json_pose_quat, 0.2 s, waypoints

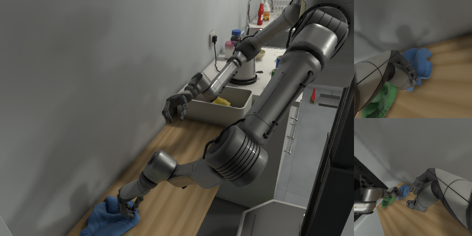R 542 154 211, -31 86 -40, 94 34 0, 26, tips 15 30 134, 25 72 136, 7 72 135, -11 73 131. L 576 496 31, 4 3 -100, -84 -53 -5, 0, tips 18 -47 132, 23 -61 135, 6 -59 134, -11 -56 132. Camera 139 1014 818, 35 -77 -54, -92 -38 -6
{"right": {"position": [0.542, 0.154, 0.211], "rotation": [0.447, -0.481, -0.686, -0.314], "gripper": 0.026, "thumb": [0.015, 0.030, 0.134], "index": [0.025, 0.072, 0.136], "middle": [0.007, 0.072, 0.135], "ring": [-0.011, 0.073, 0.131]}, "left": {"position": [0.576, 0.496, 0.031], "rotation": [0.025, -0.875, 0.483, -0.011], "gripper": 0.000, "thumb": [0.018, -0.047, 0.132], "index": [0.023, -0.061, 0.135], "middle": [0.006, -0.059, 0.134], "ring": [-0.011, -0.056, 0.132]}}

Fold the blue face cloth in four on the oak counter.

{"right": {"position": [0.541, 0.153, 0.211], "index": [0.025, 0.071, 0.135], "middle": [0.007, 0.073, 0.135]}, "left": {"position": [0.577, 0.496, 0.058], "rotation": [0.024, -0.867, 0.498, -0.011], "thumb": [0.021, -0.072, 0.119], "index": [0.021, -0.041, 0.127], "middle": [0.006, -0.051, 0.131], "ring": [-0.011, -0.055, 0.132]}}
